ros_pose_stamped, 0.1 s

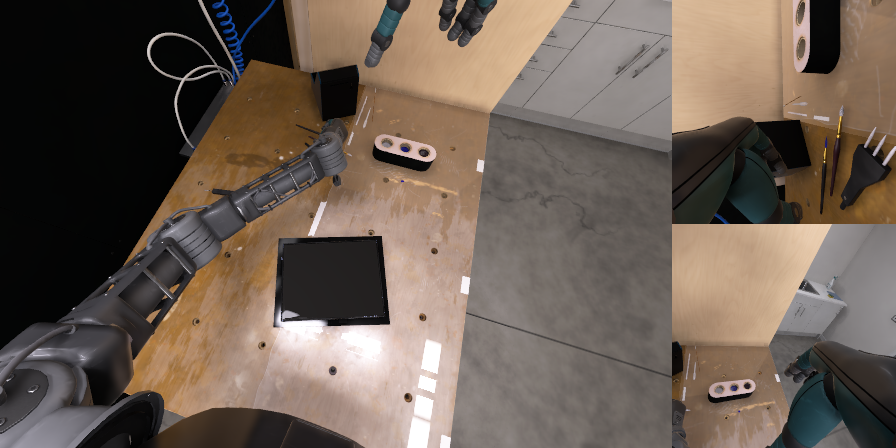R 538 24 559, 5 12 -99, 78 -63 -4, 96, tips 15 -12 123, 21 106 124, 4 106 125, -13 107 122. L 713 218 123, 35 68 -64, -89 46 0, 23, tips 15 -20 124, 15 -73 125, 6 -43 74, -10 -40 66. Camera 213 17 759, 35 11 -93, 30 -95 0
right_pose: {position: {x: 0.5375, y: 0.0242, z: 0.5587}, orientation: {x: -0.901, y: -0.429, z: -0.047, w: 0.045}}
right_gripper: {position: 0.0960}
right_thumb: {thumb_x: 0.0149, thumb_y: -0.0120, thumb_z: 0.1231}
right_index: {index_x: 0.0211, index_y: 0.1056, index_z: 0.1242}
right_middle: {middle_x: 0.0039, middle_y: 0.1063, middle_z: 0.1253}
right_ring: {ring_x: -0.0126, ring_y: 0.1067, ring_z: 0.1216}
left_pose: {position: {x: 0.7126, y: 0.2184, z: 0.1226}, orientation: {x: -0.469, y: 0.775, z: 0.220, w: 0.362}}
left_gripper: {position: 0.0228}
left_thumb: {thumb_x: 0.0152, thumb_y: -0.0205, thumb_z: 0.1241}
left_index: {index_x: 0.0150, index_y: -0.0731, index_z: 0.1253}
left_middle: {middle_x: 0.0062, middle_y: -0.0434, middle_z: 0.0744}
left_ring: {ring_x: -0.0097, ring_y: -0.0404, ring_z: 0.0661}

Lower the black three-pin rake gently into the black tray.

right_pose: {position: {x: 0.5376, y: 0.0241, z: 0.5588}, orientation: {x: -0.901, y: -0.429, z: -0.047, w: 0.045}}
left_pose: {position: {x: 0.7142, y: 0.2231, z: 0.1116}, orientation: {x: -0.470, y: 0.775, z: 0.220, w: 0.362}}
left_thumb: {thumb_x: 0.0153, thumb_y: -0.0204, thumb_z: 0.1241}
left_index: {index_x: 0.0155, index_y: -0.0728, index_z: 0.1249}
left_middle: {middle_x: 0.0061, middle_y: -0.0435, middle_z: 0.0748}
left_ring: {ring_x: -0.0097, ring_y: -0.0404, ring_z: 0.0664}
